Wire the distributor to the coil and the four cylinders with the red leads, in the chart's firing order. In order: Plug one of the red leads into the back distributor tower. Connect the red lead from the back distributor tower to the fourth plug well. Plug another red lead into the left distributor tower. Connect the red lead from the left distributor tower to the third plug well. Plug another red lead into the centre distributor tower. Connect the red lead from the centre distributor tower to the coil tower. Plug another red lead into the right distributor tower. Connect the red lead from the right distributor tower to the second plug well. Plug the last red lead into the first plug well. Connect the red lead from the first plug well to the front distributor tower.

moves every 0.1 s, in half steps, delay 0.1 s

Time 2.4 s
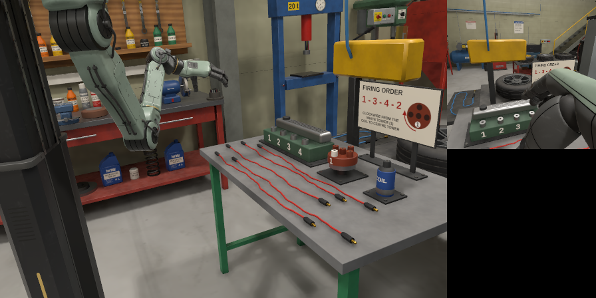C519 R479550615530575559595474483115t519487648i527625649m505626650r484626645e423575520

hold
B500500502
B500500507
B500500515
B500500523
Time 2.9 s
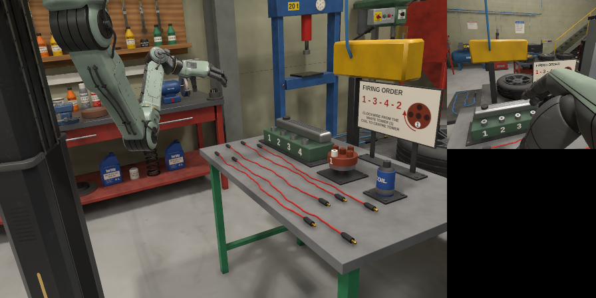C519 R475550617529575559596475486115t519487648i527625649m505626650r484626645e421575521

R497500500 B500500529
B500500535
B500500542
B500500547
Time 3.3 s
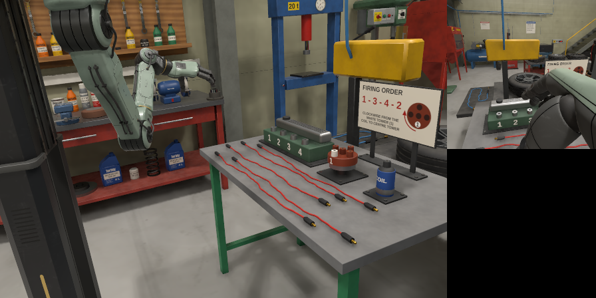C519 R458550625523575562597475496115t519487648i527625649m505626650r484626645e415575523

R499500501 B500500552
B500500556
B500500560
B500500563
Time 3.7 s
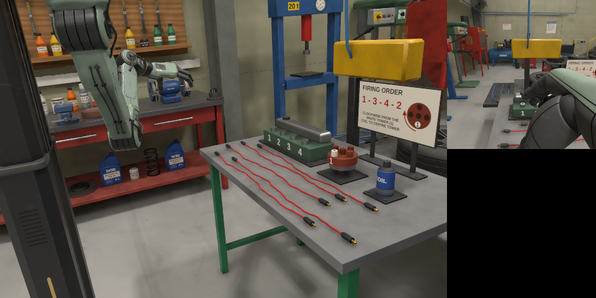C519 R430550633512575565596474512115t519487648i527625649m505626650r484626645e405575526

B500500566
B500500567
B500500567
R499500498 B500500567
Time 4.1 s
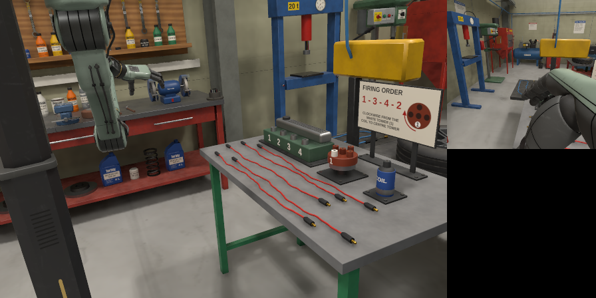C519 R395550637498575566591474531115t519487648i527625649m505626650r484626645e392575527

B500500566
B500500565
B500500562
B500500559
